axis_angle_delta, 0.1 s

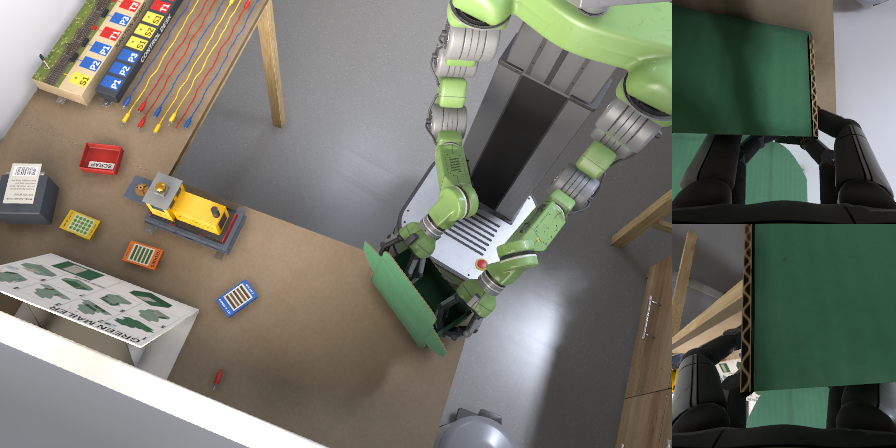R 546 -95 860, 69 -27 -68, 40 92 5, 74, tips 18 -42 146, 18 49 146, -18 25 147, -18 -17 147. L 602 101 869, 72 -18 -67, 24 97 0, 3, tips 19 12 144, 18 -7 141, -18 -11 143, -18 8 142. Base. Camera 1019 27 2281, -33 -19 -92, -55 84 2

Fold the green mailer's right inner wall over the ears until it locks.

right position: -0.1 -0.3 -0.5; rotation: -0.85 0.52 -0.04 2.3; gripper: 5.7; thumb: 0.0 0.6 0.0; index: 0.0 -1.0 0.0; middle: 0.0 -0.9 -0.3; ring: 0.0 0.6 -0.3
left position: 0.1 0.0 -0.7; rotation: 0.30 0.94 0.15 0.6; gripper: 0.0; thumb: 0.0 -2.0 -1.2; index: 0.0 2.5 -1.5; middle: 0.0 3.0 -1.8; ring: 0.0 -2.6 -1.6
base: 0.0 0.0 0.0
